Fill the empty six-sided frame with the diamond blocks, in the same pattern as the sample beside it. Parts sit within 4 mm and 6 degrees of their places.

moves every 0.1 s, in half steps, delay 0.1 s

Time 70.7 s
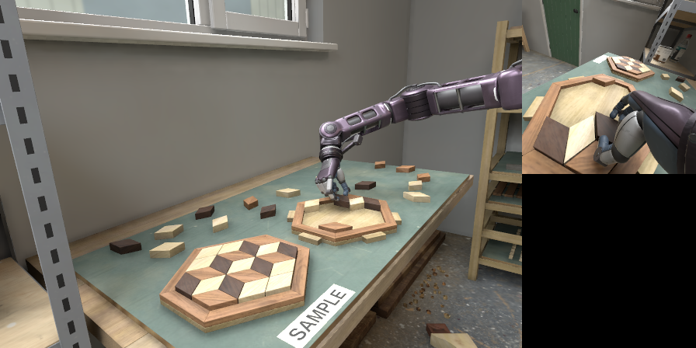C515 R548582468534589470435499424020t514516591i514561592m505537556r492535549l482535545e611525501

R505506503
R505504503
hold
hold
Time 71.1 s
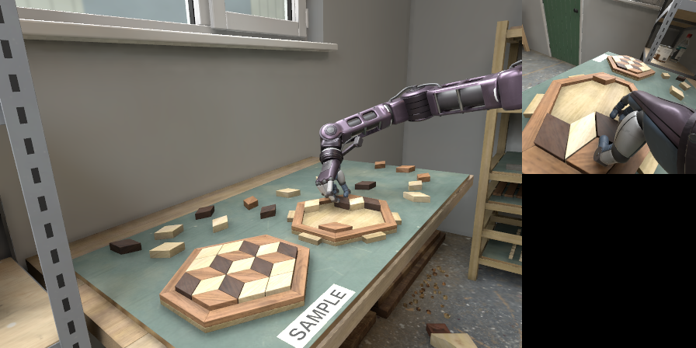C515 R549583468534589470435499424020t514516591i514561592m505537556r492535549l482535545e612525501

hold
Rt500501500i501498499
Rt500499500i500499500
R504500502t500498500i500502500
R504496502t498495500i499505500
R502484501t499495500
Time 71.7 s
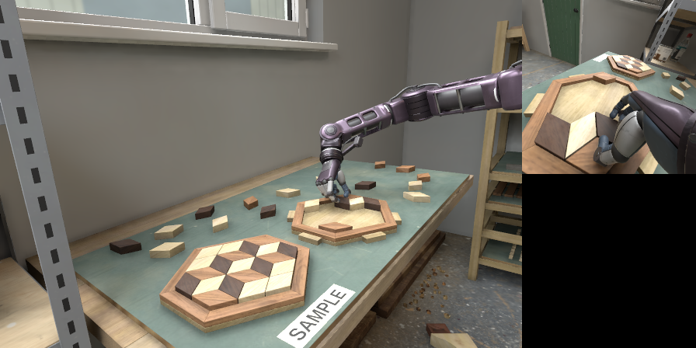C515 R549583468534589470435499424021t514516591i514561592m505537556r492535549l482535545e612525501

R503470504500502500500t500498500m500500502r500500502l500500501
R503460521503510504500m500500504r500500503l500499503
R502456547507520508500i500500499m500500505r500500503
R501466582514532513500m500500504r500500503l500500502
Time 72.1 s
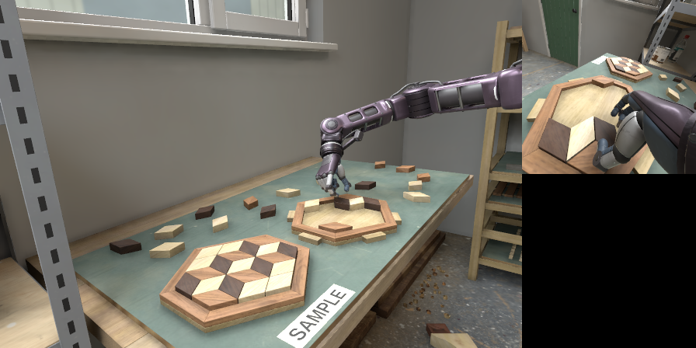C515 R549578470532590470433500426027t513512591i513566592m505537557r492535551l482534546e614523502

R500478611517540515500m500500503l500500501e544476523
R503492625520542514500l500500501e542480518
R500496626521544512500r500500501l500500501
R500500626522544510500l500500501
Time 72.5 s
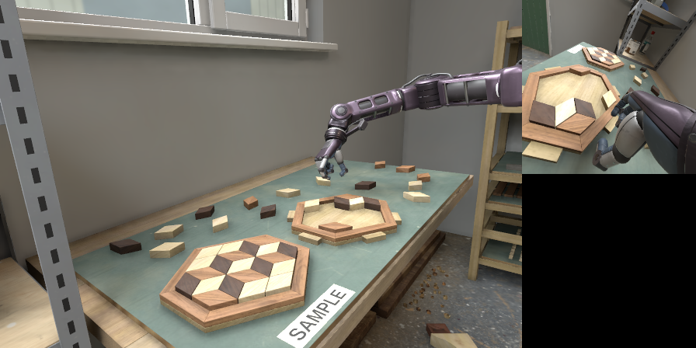C515 R548573490517595474416500445026t513512591i513566591m505536562r492535554l482534548e624518507

R500502626522544510500r500499501
R500506622524544509500
R498512612525544508500r500499501l501499501
R499524590522540504500
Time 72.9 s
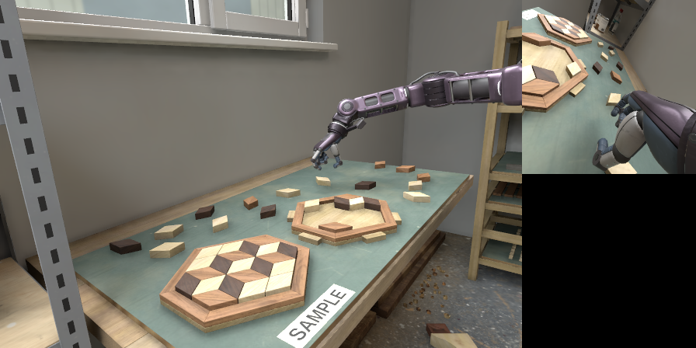C515 R547573515504599486404500474026t513512591i513566591m505537562r492534555l482534549e630517509

R499534562519532502500
R501534531513522500500e488502497
R501524512509514500500e490500498
R501512503e488496497
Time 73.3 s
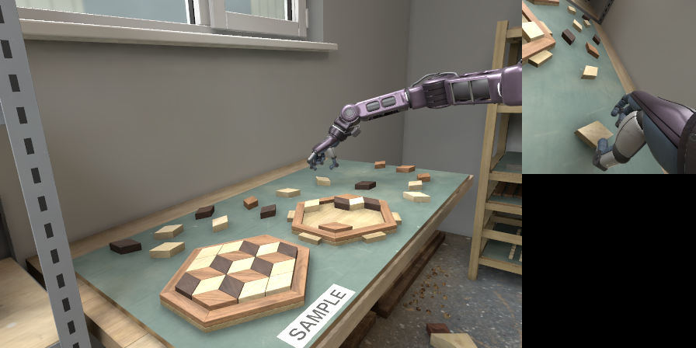C515 R547579530500600498400500497026t513512591i513566591m505537562r492534555l483533550e630518509

Re488498497
hold
hold
hold
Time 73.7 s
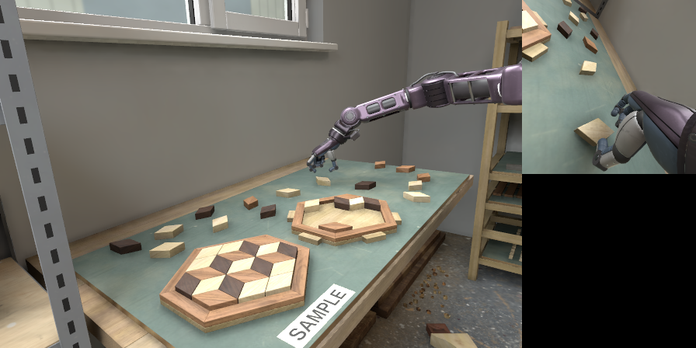C515 R546580530500600500400500499026t513512591i513566591m505537562r492534555l483533550e630517509

R503514499
R504528497499500502500
R504536497
R503534499
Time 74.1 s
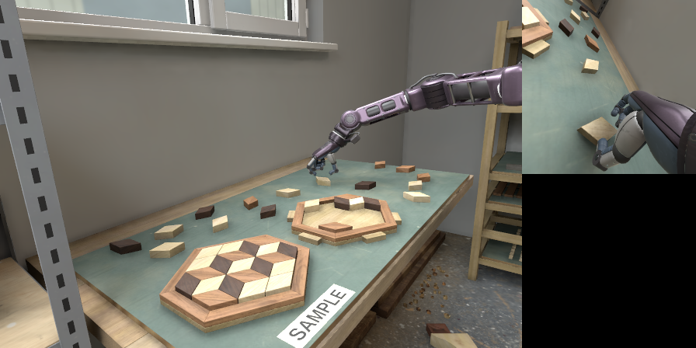C515 R546584529500600500400500499026t513512591i513566591m505537562r492534555l483533550e629518509

R502526501
R502516501
R504510502
hold
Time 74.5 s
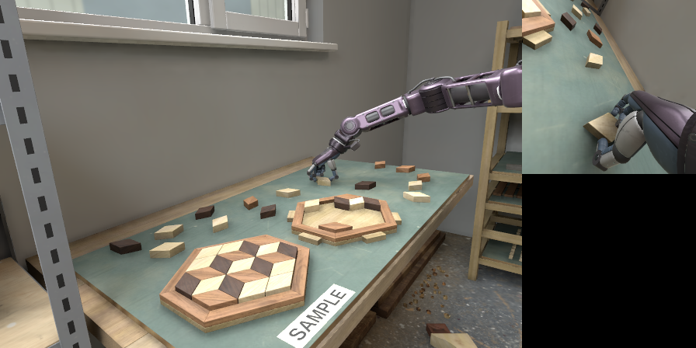C515 R546588529500600500400500499026t513512591i513566591m505537562r492534555l483533550e628521508

hold
R503500499
hold
R502500501
Rt500505500i500495500
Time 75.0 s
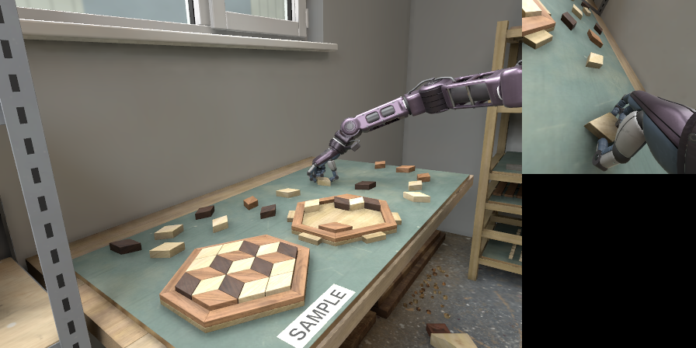C515 R546588529500600500400500499026t513512591i513566591m505537562r492534555l483533550e628521508

hold
hold
Rt500499500i500499500
Rt500501499i501497499m500500499r500500499
Rt500504499i501494498m500500497r500500497l500500498
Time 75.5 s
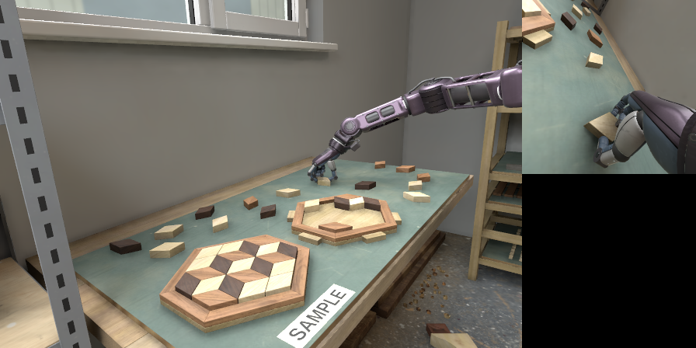C515 R546588529500600500400500499022t513515591i514563592m505537562r492534555l483533550e628521508

R504494502t500506499i501494498
R502480501t501506498i501493498m500500497
R503460499500502500500t501508498m500500497r500500498l501500498
R502440496497506501500r500500498
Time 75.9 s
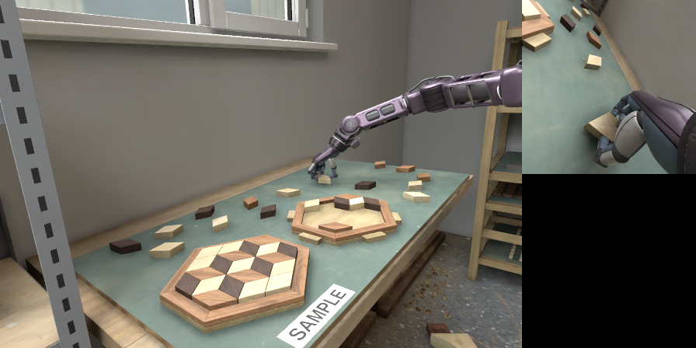C515 R546586529500600500400500499021t514516590i514561591m505537559r492534553l482533548e629520509

R494420484496512500500m500500497r500500498l500500498
R484406464493518501500i501493498r500500498l500500498
R471414435493520501500
R461444410493522501500m500500498r500500498l500500498e475470492
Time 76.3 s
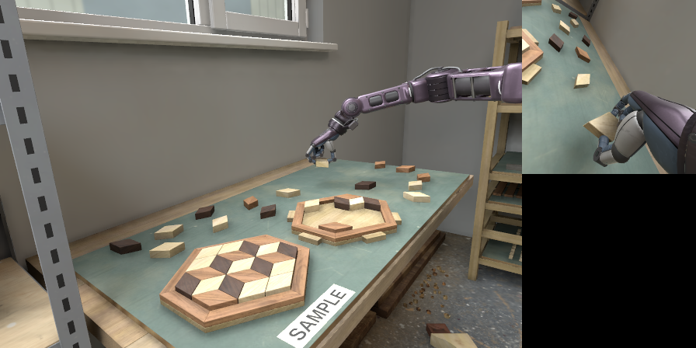C515 R544569524499600497400499509020t514516591i514561591m505537555r492533550l482533545e632514510

R451472393491522500500e455478488
R449492389490522502500e444482482
R448500387490522502500i501492498m500501499r499501499l500501499
R448500385490522502500
